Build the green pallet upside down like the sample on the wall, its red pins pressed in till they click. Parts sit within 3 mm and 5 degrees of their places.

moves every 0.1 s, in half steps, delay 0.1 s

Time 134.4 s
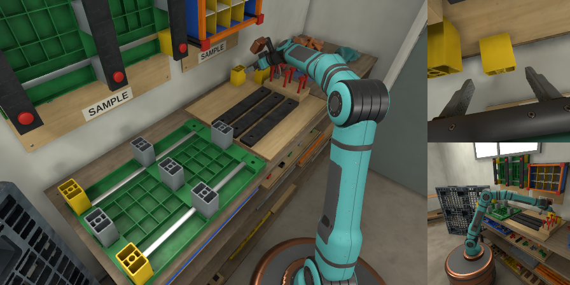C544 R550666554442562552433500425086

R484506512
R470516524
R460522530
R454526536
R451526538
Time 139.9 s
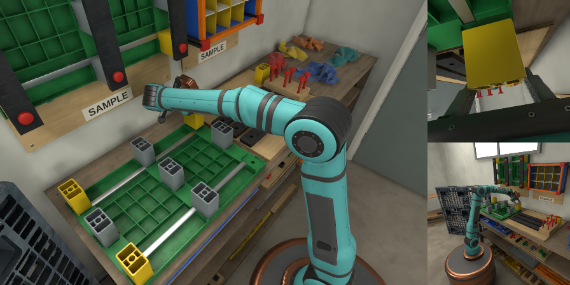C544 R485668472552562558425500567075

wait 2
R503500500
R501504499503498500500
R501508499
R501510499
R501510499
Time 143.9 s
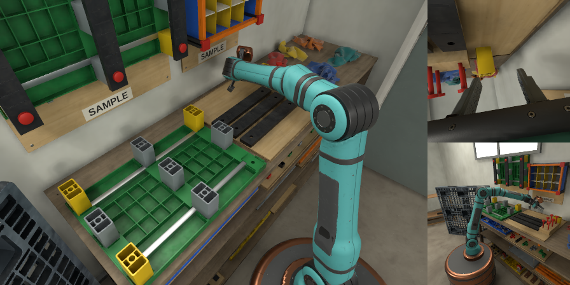C544 R544666543531553579407500536060

R589500632506522498500
R594500621506534498500
R596498604505542498500
R588496578504542498500
R574494549503536498500
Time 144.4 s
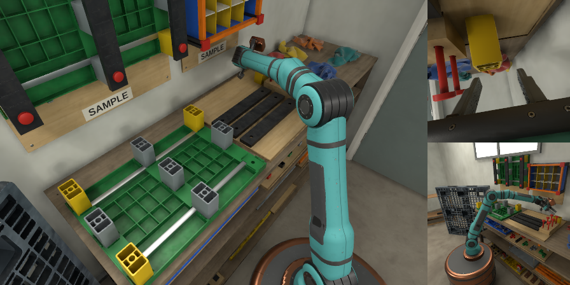C544 R564667569547551572416500555060

R553492527502526499500
R529494511
R513496503502506499500
R502496499
hold
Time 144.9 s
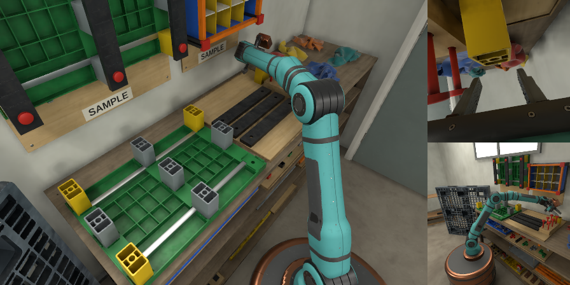C544 R573666575557550565425500566060

hold
hold
hold
R497496497
R496494496
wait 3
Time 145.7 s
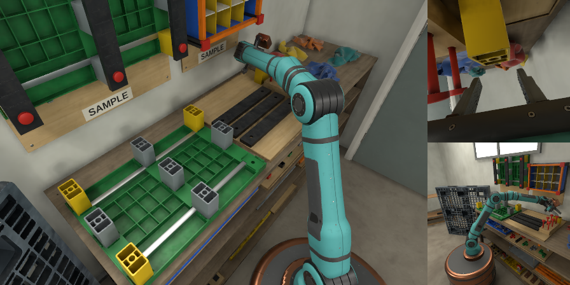C544 R572666574557550565425500566060

R500506497
R500516497
R500530497
R499538496
R499538496
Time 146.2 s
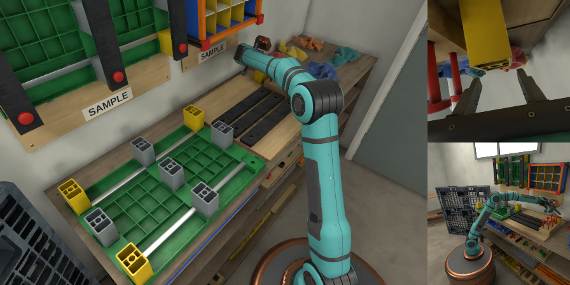C544 R572670574557550565425500566060

R499530496
R500516497
hold
hold
hold
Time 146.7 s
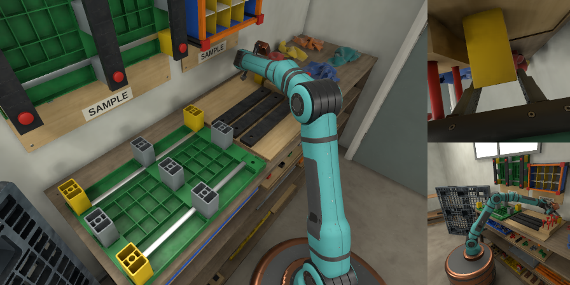C544 R572675574557550565425500566060

R500496497500500500483
hold
hold
hold
hold
R500496497500500500504
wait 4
R500480497
R496464496
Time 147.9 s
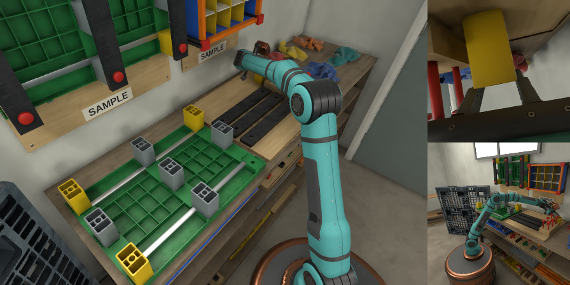C544 R572675574557550565425500566050

R481452482500492500500
R460452464499484501500
R440460431497470503500
R427472402495462504500
R430478373494454505500
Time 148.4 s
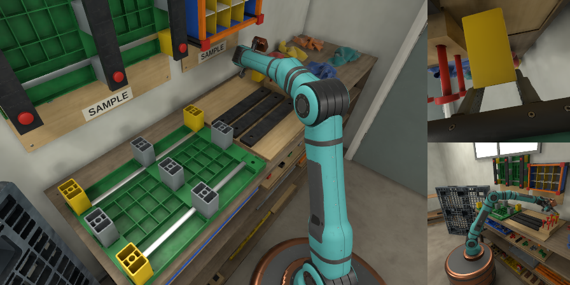C544 R565667567550551570418501557050

R439482356493452504500
R454484347493452504500
R461486341493452503500
R468488339493454503500
R474488337492454502500
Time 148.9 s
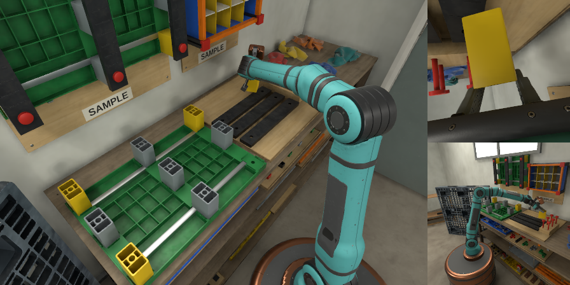C544 R553664536521555581403500525050

R477488337492456502500
R478488337492456501500
R479488335494456501500
R480488334494456500500
R481490333496454500500
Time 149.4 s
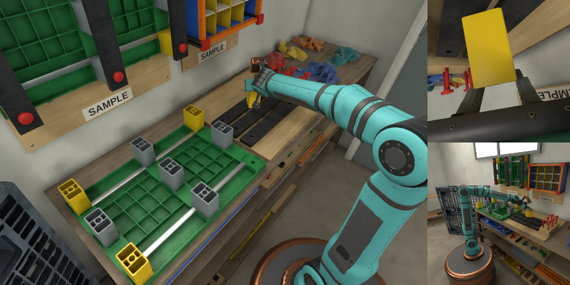C544 R548662501494559581400500492050

R481492335496454500500
R480494334498454500500
R479494334501454502500
R480498334505454504500
R480502333507454505500
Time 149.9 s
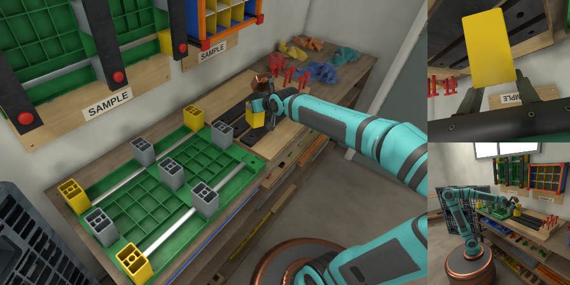C544 R544661465468560574408500460050

R482508334508456506500
R481512338509456508500
R481516349509458508500
R483520368507464508500
R487518398505472507500
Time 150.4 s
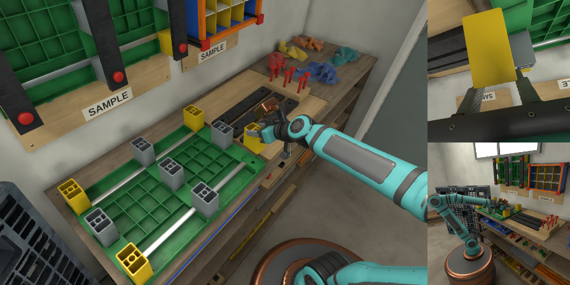C544 R540664431444553564425501433050

R492514427503480506500
R495508460
hold
R499500496500498500500
hold
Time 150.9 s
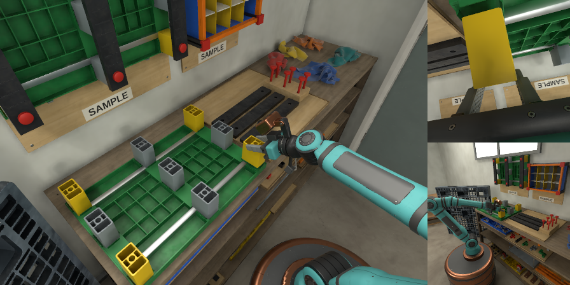C544 R538666419435550558433500425050

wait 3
R501500501
R503500503
hold
R503500500
hold
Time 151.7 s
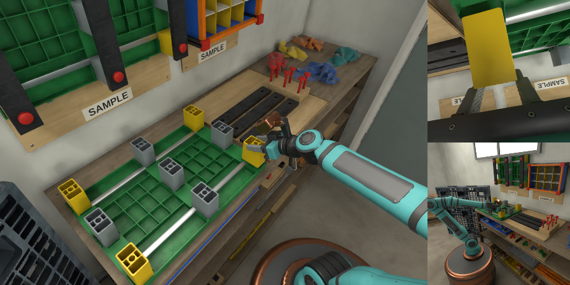C544 R539667419435550558434500425050

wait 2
R500500500
R501504499
R501508499
R501510499499498501500
R501510499
R503512500
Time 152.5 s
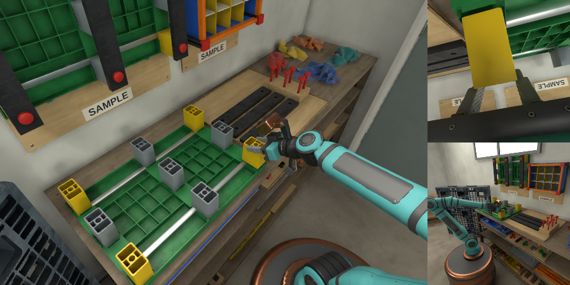C544 R539668419435550558434500425050

R503512500
R500512500
R500508500
hold
hold
